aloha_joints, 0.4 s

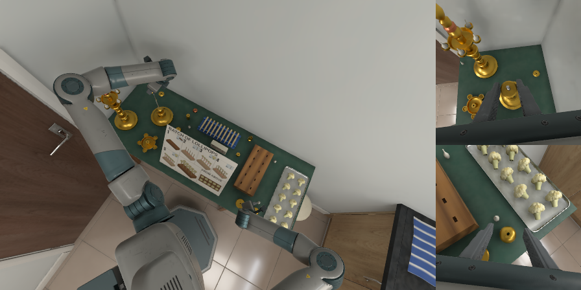R joints 94 4 -130 122 -131 77 -37, 510 -24 73, 49 -10 -87, -20 -98 0, 68. L joints 25 112 -40 104 82 -91 127, 291 788 313, -28 42 -87, 83 56 0, 37. Torso joints 775. Base. Camera 214 106 1227, 24 25 -94, 87 -49 9
[0.443, 1.946, -0.695, 1.816, 1.425, -1.590, 2.220, 0.29, 1.647, 0.067, -2.268, 2.125, -2.288, 1.348, -0.642, 0.53, 0.775, 0.000, 0.000, 0.000]

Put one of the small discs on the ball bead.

[0.394, 1.830, -0.851, 1.811, 1.298, -1.428, 2.340, 0.00, 1.647, 0.067, -2.268, 2.125, -2.288, 1.348, -0.642, 0.53, 0.775, 0.000, 0.000, -0.001]
